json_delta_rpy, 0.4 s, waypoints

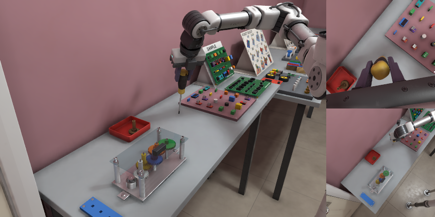R 688 123 970, 41 -16 -90, -33 -94 1, 34. Base. Camera 12 692 1275, 73 -52 -44, -58 -82 1

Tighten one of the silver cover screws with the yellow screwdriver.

{"arm": {"position": {"x": 2.5, "y": -0.9, "z": -3.3}, "rotation": {"roll": 5.4, "pitch": 15.1, "yaw": 0.8}, "grip": 0.28}}
